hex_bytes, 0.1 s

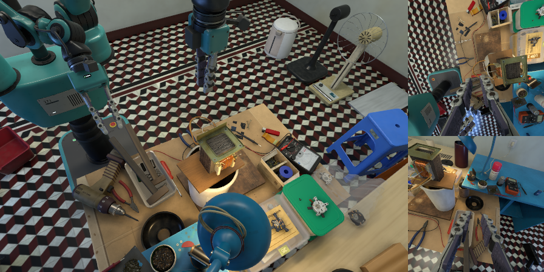R -235 511 378, 40 64 -65, -85 0 -52, 26. L 21 398 441, 0 100 0, 53 0 -85, 20. Camera 828, 4 82 56, 100 -5 0

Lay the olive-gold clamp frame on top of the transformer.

done
